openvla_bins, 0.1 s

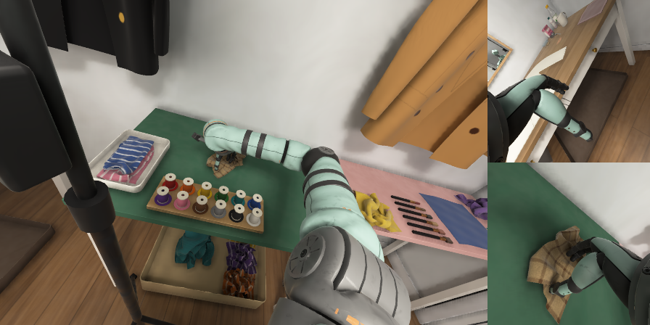R -78 4 729, -26 74 62, 55 -42 72, 61, tips 13 2 104, 18 76 105, 4 74 105. L -607 113 139, -26 73 63, 86 47 -19, 81, tips 13 10 103, 18 -89 104, 3 -89 105. Base. Head -55 30. Camera 497, 26 -73 -63

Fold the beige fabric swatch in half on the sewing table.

129 128 129 128 128 128 202 128 128 128 128 128 128 128 129 129 128 128 128 128 128 128 255 128 128 128 128 128 128 128 128 128 128 128 128 128 128
